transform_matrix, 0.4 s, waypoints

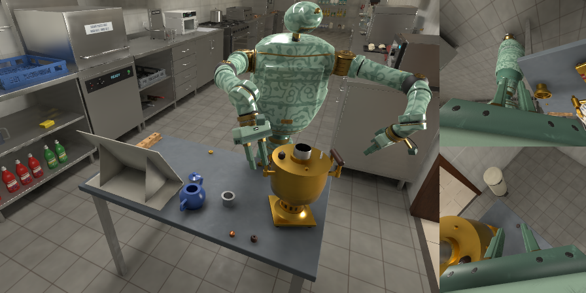R 736 -189 331, 39 26 -88, 56 -83 0, 35. L 433 299 206, -43 -27 -86, 54 -84 -1, 21. Base. Camera 1390 -265 788, -85 -6 -52, -7 100 0
right matrix: 0.731 0.557 0.394 0.736 0.492 -0.831 0.260 -0.189 0.472 0.004 -0.881 0.331; gripper: 0.035
left matrix: 0.725 0.539 -0.429 0.433 0.468 -0.842 -0.267 0.299 -0.505 -0.007 -0.863 0.206; gripper: 0.021
base: 0.000 0.000 0.000

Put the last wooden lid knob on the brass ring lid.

right matrix: 0.735 0.558 0.384 0.738 0.496 -0.830 0.257 -0.189 0.462 0.001 -0.887 0.226
left matrix: 0.721 0.539 -0.436 0.434 0.467 -0.842 -0.269 0.299 -0.512 -0.010 -0.859 0.105
